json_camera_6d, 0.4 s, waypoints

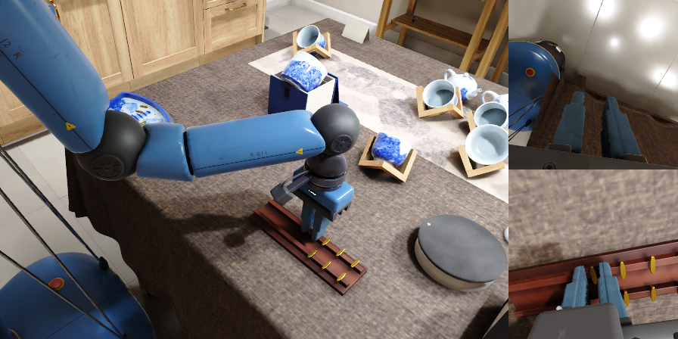R 109 107 748, -4 75 66, 69 50 -53, 15. L -573 -321 1117, -4 75 66, 57 -53 63, 22. Base. Camera 1383, 4 -75 -66
{"right": {"position": [0.109, 0.107, 0.748], "rotation": [0.727, -0.433, 0.533, 0.686, 0.503, -0.526], "gripper": 0.015}, "left": {"position": [-0.573, -0.321, 1.117], "rotation": [-0.820, -0.404, 0.406, 0.571, -0.528, 0.628], "gripper": 0.022}, "base": [0.000, 0.000, 0.000]}

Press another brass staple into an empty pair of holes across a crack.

{"right": {"position": [0.110, 0.107, 0.748], "rotation": [0.727, -0.434, 0.533, 0.686, 0.503, -0.526], "gripper": 0.000}, "left": {"position": [-0.573, -0.321, 1.118], "rotation": [-0.820, -0.404, 0.406, 0.571, -0.528, 0.628], "gripper": 0.022}, "base": [0.000, 0.000, 0.000]}
